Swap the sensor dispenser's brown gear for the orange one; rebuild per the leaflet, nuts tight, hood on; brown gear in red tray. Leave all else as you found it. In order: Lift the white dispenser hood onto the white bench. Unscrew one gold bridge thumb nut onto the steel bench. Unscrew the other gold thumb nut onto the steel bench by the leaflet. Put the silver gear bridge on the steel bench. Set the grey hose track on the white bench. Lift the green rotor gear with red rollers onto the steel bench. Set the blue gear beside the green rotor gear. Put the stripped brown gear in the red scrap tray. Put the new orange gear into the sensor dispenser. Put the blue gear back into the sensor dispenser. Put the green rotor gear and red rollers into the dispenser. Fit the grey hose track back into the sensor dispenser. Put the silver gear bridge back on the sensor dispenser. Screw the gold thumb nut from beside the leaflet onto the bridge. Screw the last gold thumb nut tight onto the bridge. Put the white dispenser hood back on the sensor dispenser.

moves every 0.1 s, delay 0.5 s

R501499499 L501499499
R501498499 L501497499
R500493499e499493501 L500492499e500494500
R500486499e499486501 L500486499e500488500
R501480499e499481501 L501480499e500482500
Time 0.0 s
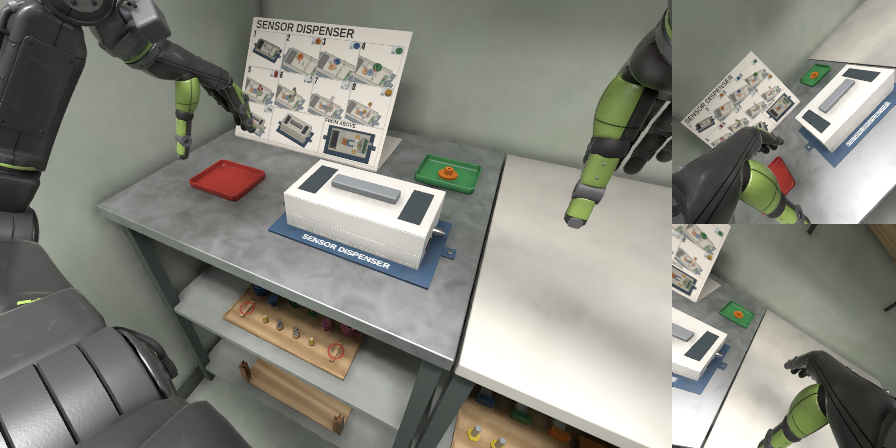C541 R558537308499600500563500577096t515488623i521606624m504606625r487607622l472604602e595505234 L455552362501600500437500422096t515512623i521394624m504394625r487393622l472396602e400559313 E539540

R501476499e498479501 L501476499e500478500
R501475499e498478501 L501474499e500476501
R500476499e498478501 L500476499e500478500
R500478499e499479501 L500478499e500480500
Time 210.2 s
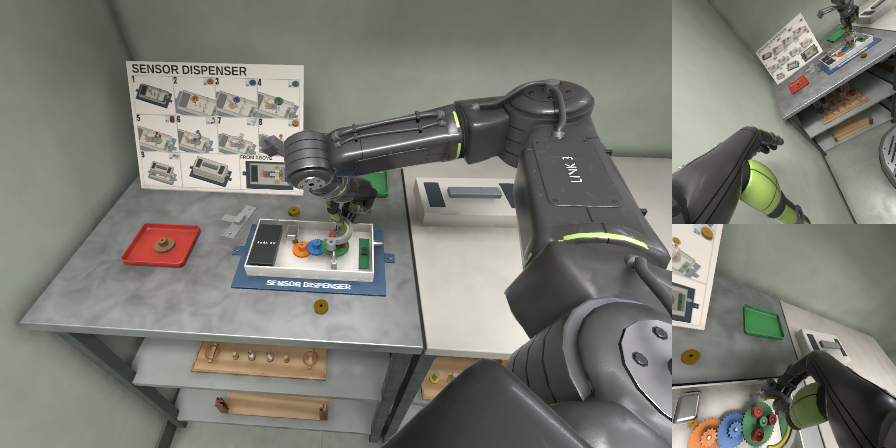C546 R506610362500600500566500575005t515536624i524557625m506557625r490543556l478542551e563546338 L379563215500600501508501400096t515512623i521394624m504394625r487393622l472396602e394573149 E464545

R502499500
hold
hold
hold
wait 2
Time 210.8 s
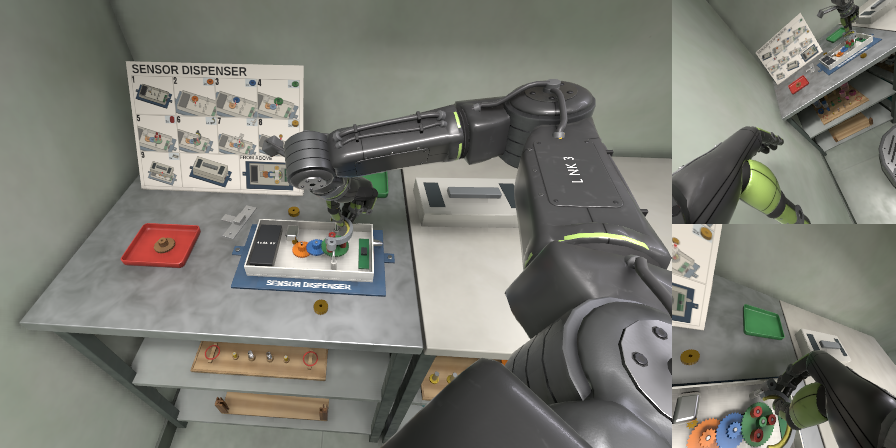C546 R506610362500600500566500575005t515536624i524557625m506557625r490543556l478542551e564546338 L379563215500600501508501400096t515512623i521394624m504394625r487393622l472396602e394573149 E464545

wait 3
R500500500500498499500
R499501500499495498500
R500503500
R501504500
R501504500
R500503500
R500502500
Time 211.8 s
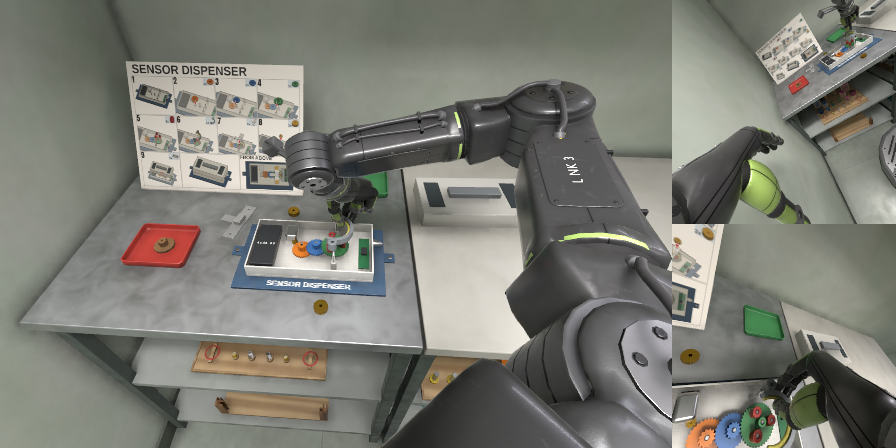C546 R506610362500600500565500576005t515536624i524557625m506557625r490543556l478542551e564546338 L379563215500600501508501400096t515512623i521394624m504394625r487393622l472396602e394573149 E464545

hold
hold
R501499500
hold
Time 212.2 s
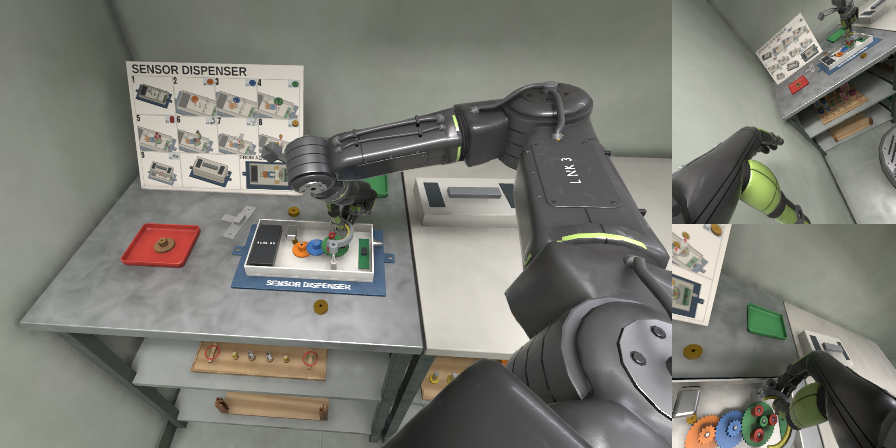C546 R506612362502600499562500578005t515536624i524557625m506557625r490543556l478542551e563547338 L379563215500600501508501400096t515512623i521394624m504394625r487393622l472396602e394573149 E464545

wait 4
R501501500
R501502500
R502503500
R502503500
R501502500
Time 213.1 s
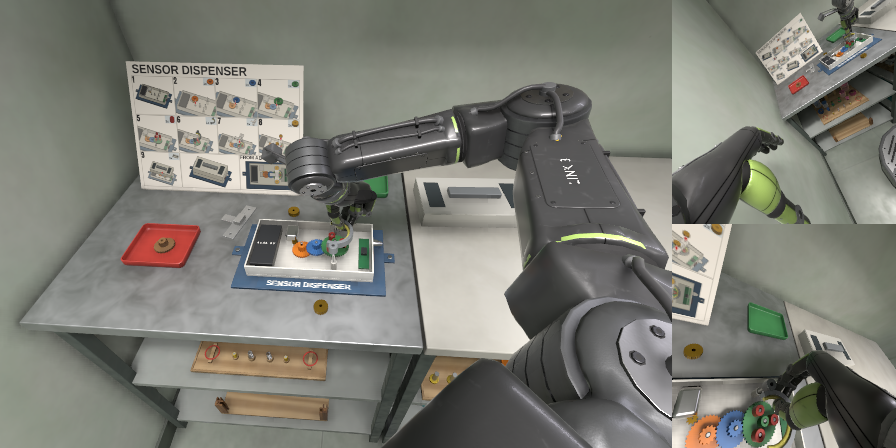C546 R506612362502600499562500578005t515536624i524557625m506557625r490543556l478542551e563547338 L379563215500600501508501400096t515512623i521394624m504394625r487393622l472396602e394573149 E464545

hold
R500500500
R500500499
hold
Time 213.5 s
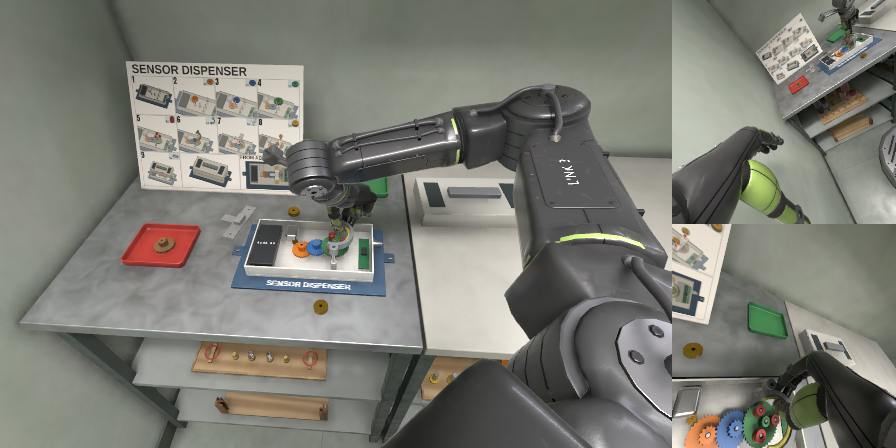C546 R506613362502600499562500578005t515536624i524557625m506557625r490543556l478542551e563548338 L379563215500600501508501400096t515512623i521394624m504394625r487393622l472396602e394573149 E464545

hold
R501500500
R502500500
R502501500
